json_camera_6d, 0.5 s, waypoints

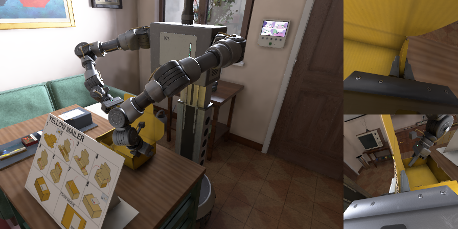R -235 2 1030, 77 53 -35, -58 35 -73, 3. L -104 177 947, 35 45 82, 82 29 -50, 9. Base. Camera 629, 4 -89 -46
{"right": {"position": [-0.235, 0.002, 1.030], "rotation": [0.263, -0.770, -0.581, -0.580, 0.355, -0.733], "gripper": 0.003}, "left": {"position": [-0.104, 0.177, 0.947], "rotation": [0.462, -0.846, 0.265, 0.816, 0.288, -0.501], "gripper": 0.009}, "base": [0.000, 0.000, 0.000]}

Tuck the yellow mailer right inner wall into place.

{"right": {"position": [-0.234, 0.004, 1.030], "rotation": [0.271, -0.763, -0.586, -0.581, 0.356, -0.732], "gripper": 0.004}, "left": {"position": [-0.104, 0.185, 0.952], "rotation": [0.458, -0.853, 0.251, 0.817, 0.292, -0.497], "gripper": 0.006}, "base": [0.000, 0.000, 0.000]}
